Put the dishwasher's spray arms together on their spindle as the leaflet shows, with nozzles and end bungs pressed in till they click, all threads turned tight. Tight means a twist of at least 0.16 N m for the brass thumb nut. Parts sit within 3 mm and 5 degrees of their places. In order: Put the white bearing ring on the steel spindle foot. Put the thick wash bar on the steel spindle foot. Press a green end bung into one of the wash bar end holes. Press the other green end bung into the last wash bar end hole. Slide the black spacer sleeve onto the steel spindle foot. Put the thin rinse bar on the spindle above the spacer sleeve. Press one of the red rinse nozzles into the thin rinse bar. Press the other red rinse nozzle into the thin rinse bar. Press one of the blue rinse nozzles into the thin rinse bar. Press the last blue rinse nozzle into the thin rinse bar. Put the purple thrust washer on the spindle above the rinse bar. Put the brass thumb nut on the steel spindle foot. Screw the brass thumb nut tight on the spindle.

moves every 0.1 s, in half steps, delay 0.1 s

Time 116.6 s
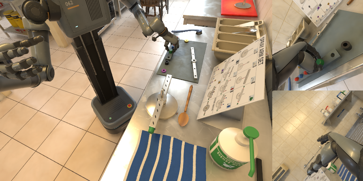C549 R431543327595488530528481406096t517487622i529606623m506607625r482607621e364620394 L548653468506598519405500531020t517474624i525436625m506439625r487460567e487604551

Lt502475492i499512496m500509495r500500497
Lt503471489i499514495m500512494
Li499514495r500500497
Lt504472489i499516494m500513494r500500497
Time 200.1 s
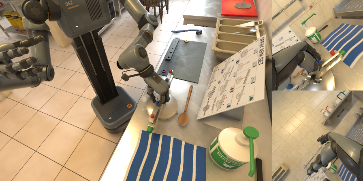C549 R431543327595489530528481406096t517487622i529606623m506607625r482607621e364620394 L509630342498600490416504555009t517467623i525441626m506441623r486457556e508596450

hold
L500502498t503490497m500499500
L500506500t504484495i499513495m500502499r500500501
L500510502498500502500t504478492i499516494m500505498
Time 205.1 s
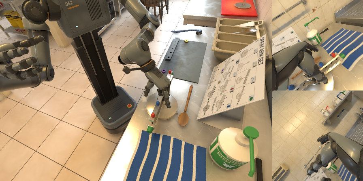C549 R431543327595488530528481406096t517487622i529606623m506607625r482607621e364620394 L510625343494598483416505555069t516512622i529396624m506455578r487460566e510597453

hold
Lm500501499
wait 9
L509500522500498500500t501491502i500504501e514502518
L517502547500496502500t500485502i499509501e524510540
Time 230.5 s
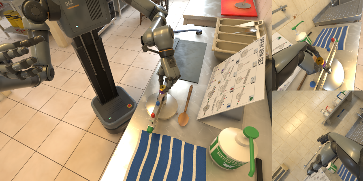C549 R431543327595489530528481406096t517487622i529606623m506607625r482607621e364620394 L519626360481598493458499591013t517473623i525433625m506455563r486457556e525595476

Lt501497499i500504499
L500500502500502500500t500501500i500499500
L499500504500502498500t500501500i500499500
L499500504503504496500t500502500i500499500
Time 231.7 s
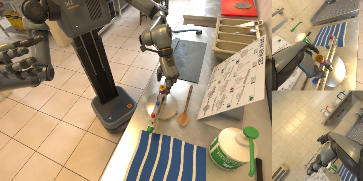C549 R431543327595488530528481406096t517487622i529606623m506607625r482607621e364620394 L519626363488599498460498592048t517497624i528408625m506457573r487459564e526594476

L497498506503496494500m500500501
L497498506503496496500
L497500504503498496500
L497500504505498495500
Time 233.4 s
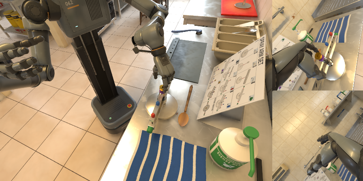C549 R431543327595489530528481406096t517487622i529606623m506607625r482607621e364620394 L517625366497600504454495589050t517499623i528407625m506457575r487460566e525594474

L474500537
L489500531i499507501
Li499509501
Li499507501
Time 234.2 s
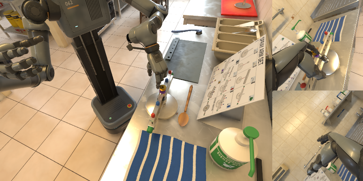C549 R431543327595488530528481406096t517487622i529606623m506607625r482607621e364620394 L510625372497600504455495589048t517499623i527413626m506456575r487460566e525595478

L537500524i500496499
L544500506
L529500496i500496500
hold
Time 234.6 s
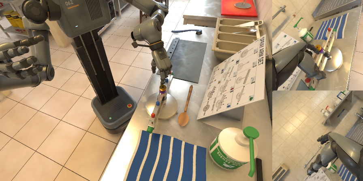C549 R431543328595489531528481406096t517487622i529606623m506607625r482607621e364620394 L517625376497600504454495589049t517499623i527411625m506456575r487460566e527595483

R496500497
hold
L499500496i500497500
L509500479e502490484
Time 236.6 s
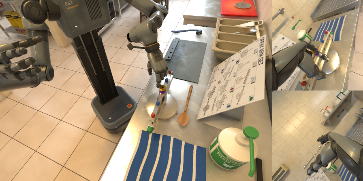C549 R430543327595488530528481406096t517487622i529606623m506607625r482607621e364620394 L511625374497600504455495589047t517499624i527413625m506456575r487460566e526595481

L539502481i500497500
L524500463i500496500
L500498458i501494500
R496500497 L476498458i501493500
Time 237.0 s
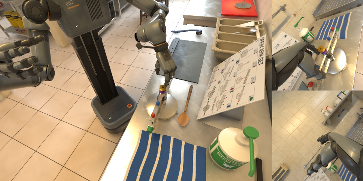C549 R432543328595489531528481406096t517487622i529606623m506607625r482607621e364620394 L520626372497600504454495589047t517499623i527415625m506456575r487460566e527594480

R496500499 L458500472i501494500
R494500499 L449500492i500498500e494502485
L457498520i500501500
R499498504 L474498539i500503500
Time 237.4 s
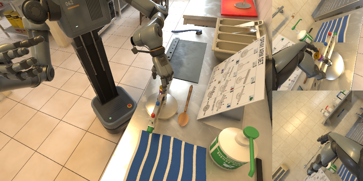C549 R431543327595488530528482406096t517487622i529606623m506607625r482607621e364620394 L514626366497600504454495589052t517499623i528405625m506456575r487460566e525594474

R505498505 L502500545
L522500540i500503500
L543502525i500503500
R506500501 L555502508
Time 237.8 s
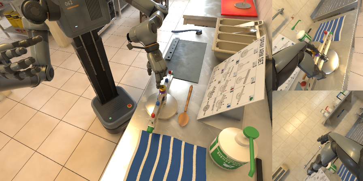C549 R430543327595488530528481406096t517487622i529606623m506607625r482607621e364620394 L511625374497600504456495589049t517499624i528410625m506456575r487460566e526595481

L547502483
L530502462i501494500
R497502495 L501500454
L476500458i500497500
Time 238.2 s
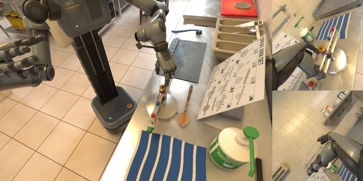C549 R432543328595489531528481406096t517487622i529606623m506607625r482607621e364620394 L520626372497600504454495589049t517499624i527410625m506456575r487460566e527594480

L459498476
R495498503 L452498495
L461498519
L476500537i500504500
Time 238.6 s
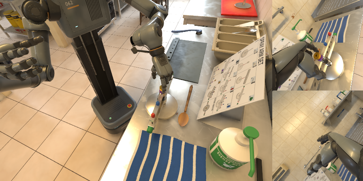C549 R431543327595488530528481406096t517487622i529606623m506607625r482607621e364620394 L513625366497600504454495589052t517499623i528405625m506456575r487460566e525594474

R504500501 L500500544
L522500542i499506501e516492541
R504498503 L545502527i500505501
R506498503 L557502510i500502500
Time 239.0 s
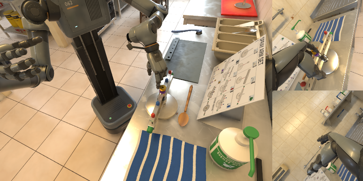C549 R430543327595488530528481406096t517487622i529606623m506607625r482607621e364620394 L510625374497600504456495590049t517499624i528409625m506456575r487460566e526595480

R508500501 L547502485i500497500
L530502462i500496500
R495502495 L501500454i500496500
L480498459
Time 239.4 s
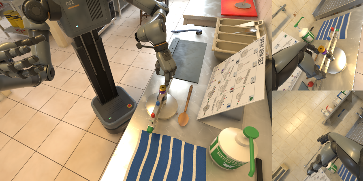C549 R432543328595489531528481406096t517487622i529606623m506607625r482607621e364620394 L520626372497600504454495589049t517499623i527411625m506456575r487460566e527593480

L477498474i500498499
hold
hold
hold
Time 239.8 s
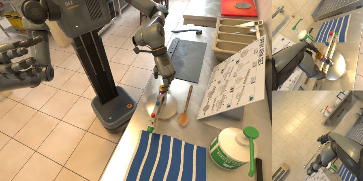C549 R431543327595488530528481406096t517487622i529606623m506607625r482607621e364620394 L517625366497600504454495589051t517499623i528407625m506456575r487460566e525593474

R502500500 L502500502
Li500502500
L502498502i500502501
L501498504i500502501
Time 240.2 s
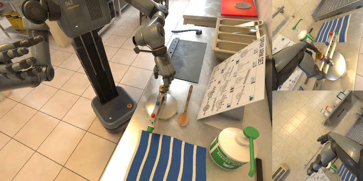C549 R431543327595489530528481406096t517487622i529606623m506607625r482607621e364620394 L517626366497600504454495589051t517499623i528407624m506456575r487460566e526593474

hold
Li500503500
Li500504500
hold
L490500503i500504501
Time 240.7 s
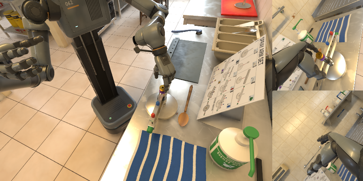C549 R431543327595488530528481406096t517487622i529606623m506607625r482607621e364620394 L518625366497600504454495589050t517499624i528407625m506456575r487460566e526593475

L469500504
L458500514i500505501
L461500531i499508501
L484500542i499511501
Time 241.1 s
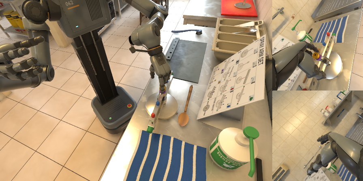C549 R431543327595489530528482406096t517487622i529606623m506607625r482607621e364620394 L512625368497600504454495589053t517499624i528403625m506456575r487460566e525595475

L509500548i499511501
L533502537i499507500
L546502517i500500499
L542502492i500496500
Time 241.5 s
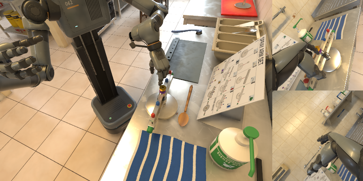C549 R431543328595489530528481406096t517487622i529606623m506607625r482607621e364620394 L514625376497600504454495589047t517499624i527414625m506456575r487460566e527595482

L529500470i501495500
L510498459i500496500
R496500499 L488498458e494492459
L468498467i500496499
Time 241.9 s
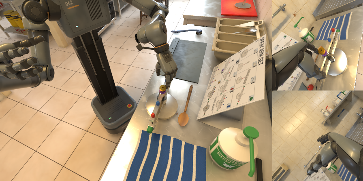C549 R431543327595489531528481406096t517487622i529606623m506607625r482607621e364620394 L520626370497600505454495588049t517499623i527411625m506456575r487460566e527594479

L450498483i500498500
L448498507
L459498530i500504501
L487500545i500505501
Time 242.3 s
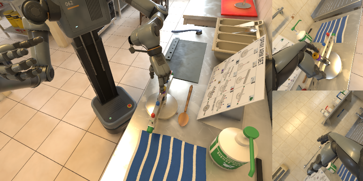C549 R431543327595488530528482406096t517487622i529606623m506607625r482607621e364620394 L511625368497600504454495589052t517499623i528404625m506456575r487460566e525594474

R505498505 L513502546i500505500
L534502533i500505500
R506500501 L550502515
L546500493i500499500
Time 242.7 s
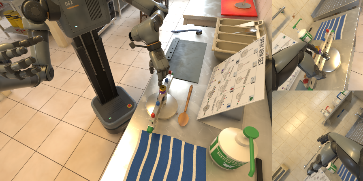C549 R431543328595488530528481406096t517487622i529606623m506607625r482607621e364620394 L514625376497600504455495589048t517499624i527412625m506456575r487460566e527595482

L533500470i500498500
R496500497 L510498459i500498500
L488500458i500497500
R496500499 L468498467
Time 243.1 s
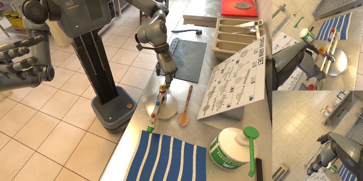C549 R432543327595489530528481406096t517487622i529606623m506607625r482607621e364620394 L520626370497600505454495588049t517499623i527411625m506456575r487460566e527594479

L452498485i500498500
L450500507
L459500528500502500500i500505501e503504519
L481500544i499507501
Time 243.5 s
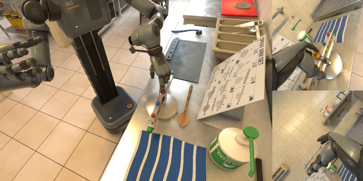C549 R431543327595488530528482406096t517487622i529606623m506607625r482607621e364620394 L512625368497600504454495589053t517499623i528403624m506456575r487460566e525595474

R503498505 L511500548i499507501
L533500537
R506500501 L550502519i500502500
L540502504
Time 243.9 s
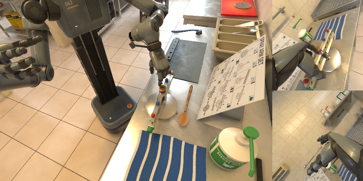C549 R431543328595488530528481406096t517487622i529606623m506607625r482607621e364620394 L514625376497600504455495589048t517499624i527412626m506456575r487460566e527595482

L517502496i500498499
R496500499 Li500497500
hold
hold
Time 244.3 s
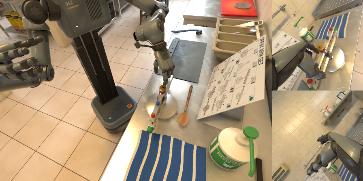C549 R431543327595488530528481406096t517487622i529606623m506607625r482607621e364620394 L518626376497600505454495589049t517499623i528410625m506456575r487460566e528594483

L509500483
R500500500 L513500464
L500500456
R497502495 L478500456i501495499
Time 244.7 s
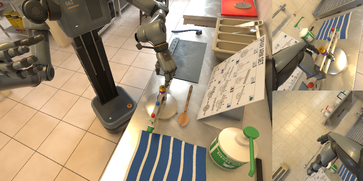C549 R431543328595489531528481406096t517487622i529606623m506607625r482607621e364620394 L520625373497600505454495589048t517499623i527413626m506456575r487460566e527593480

L459498474i500496499
L448498494i500499499
L457498520i500503500
R501498504 L476500539
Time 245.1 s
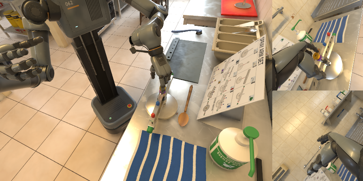C549 R431543327595488530528482406096t517487622i529606623m506607625r482607621e364620394 L512625367497600504454495589052t517499623i528405624m506456575r487460566e525594474

L502500545i500504501
L522502540i500504501
R504498501 L545502527i500504501e515488533
L551500512
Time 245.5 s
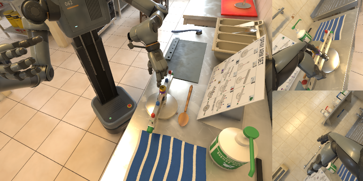C549 R430543327595488530528481406096t517487622i529606623m506607625r482607621e364620394 L512625375497600504455495589049t517499624i527411625m506456575r487460566e526596481

R504500501 L534500501
R498502498 L511500496i500499500
Li500499500
hold
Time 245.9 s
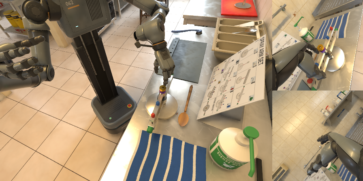C549 R431543327595489531528481406096t517487622i529606623m506607625r482607621e364620394 L518625376497600504454495589049t517499624i528410625m506456575r487460566e528594484

L498500500
hold
L505500491
L512500473
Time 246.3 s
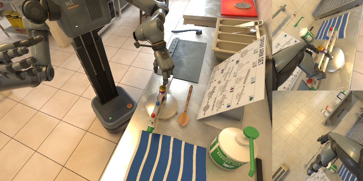C549 R431543327595489530528481406096t517487622i529606623m506607625r482607621e364620394 L518625376497600504454495589049t517499623i528410625m506456575r487460566e528594483

L508500461i500498499
L488500456i501494499
L469500463i501494499
L452500481i500496500
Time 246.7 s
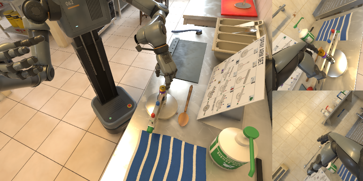C549 R432543327595489530528481406096t517487622i529606623m506607625r482607621e364620394 L519625368497600505454495588051t517499623i528407625m506456575r487460566e526593477

R494498501 L450498507i500501500
L463498531i500503500
R501498504 L479500533i500504500
L487500516
